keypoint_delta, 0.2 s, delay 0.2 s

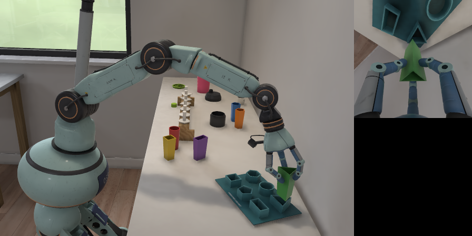R 350 540 883, 32 91 -27, 90 -21 37, 29, tips 0 -23 146, 20 10 146, -18 11 145. Base. Camera 673, 1 38 93, 100 -3 0

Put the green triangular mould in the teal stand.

R502523515510499510483506499t500511496i485491492m512493494 B500500500
